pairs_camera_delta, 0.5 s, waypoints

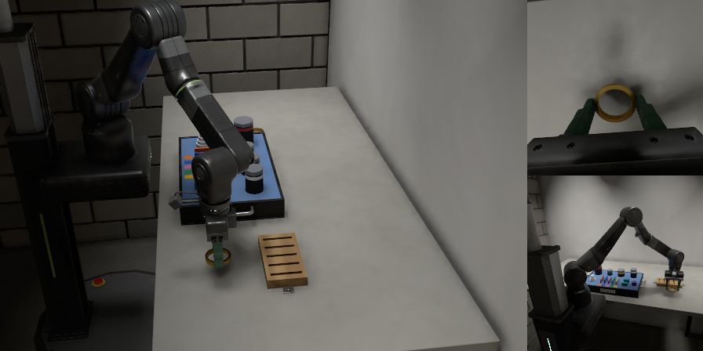R -106 181 1426, 1 88 48, -12 -48 87, 59. Base. Camera 903, -1 -87 -49

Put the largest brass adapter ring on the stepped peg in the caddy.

position x=-16 y=-99 z=+71 rotation rx=+0.2 ry=-0.1 rz=+0.1 grip=-10 | base forward=+0 left=+0 turn_left=+0.0
